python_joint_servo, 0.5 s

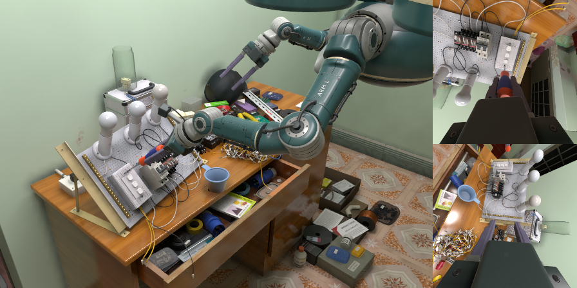R joints 53 8 -57 88 -137 64 128, 439 96 431, 43 57 -69, 75 19 63, 42. L joints -12 50 11 93 -138 39 30, 400 463 339, 74 17 -65, -40 89 -23, 25. Torso joints 684. Camera -317 1025 909, 56 -65 -51, -75 -66 0
right.servo_j([0.918, 0.144, -0.989, 1.537, -2.395, 1.124, 2.226])
right.gripper.move(0.042)
left.servo_j([-0.218, 0.876, 0.190, 1.616, -2.416, 0.674, 0.525])
left.gripper.move(0.025)
torso.move(0.684)

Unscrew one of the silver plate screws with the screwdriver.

right.servo_j([0.920, 0.144, -0.989, 1.538, -2.394, 1.127, 2.227])
left.servo_j([-0.258, 1.248, -0.160, 1.601, -2.527, 0.378, -0.130])
left.gripper.move(0.000)
